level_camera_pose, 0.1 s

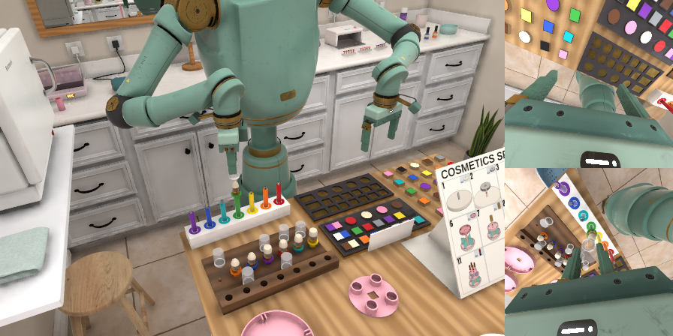R -81 495 761, 0 100 0, -1 0 100, 28. L 351 542 930, -1 100 0, -83 0 -56, 110. Base. Camera 713, -3 55 83, 100 6 0
R480624440500600500499500600028 L588636483499600500417500444110 B500500500

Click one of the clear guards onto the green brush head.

R480625442500600500499500600000
